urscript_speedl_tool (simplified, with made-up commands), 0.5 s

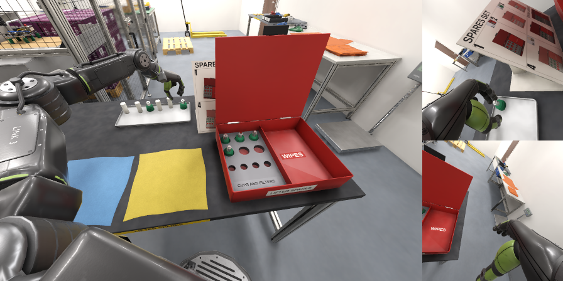R 490 50 201, 0 100 0, 34 0 94, 96, tips 15 -12 123, 21 106 124, 4 106 125, -13 107 122, -28 104 102. L -166 362 643, -2 99 17, -69 11 -71, 32, tips 15 -24 124, 24 -70 125, 6 -70 125, -10 -41 66, -21 -39 59. Base. Head 20 46. Camera 484, 0 72 69, 100 0 0

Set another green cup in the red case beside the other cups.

right: speedl(in_tool([-0.001, 0.000, 0.000, 0.00, 0.00, 0.00]), a=5)
right: rq_move(0)
right: set_thumb([0.000, 0.000, 0.000])
right: set_index([0.000, 0.000, 0.000])
right: set_middle([0.000, 0.000, 0.000])
right: set_ring([0.000, 0.000, 0.000])
right: set_little([0.000, 0.000, 0.000])
left: speedl(in_tool([-0.055, -0.101, 0.053, 0.00, 0.00, 0.00]), a=5)
left: rq_move(171)
left: set_thumb([0.000, 0.000, 0.000])
left: set_index([0.000, 0.000, 0.000])
left: set_middle([0.000, 0.000, 0.000])
left: set_ring([0.000, 0.000, 0.000])
left: set_little([0.000, 0.000, 0.000])
set_base([0.000, 0.000, 0.000])
set_head([0.00, 0.00])
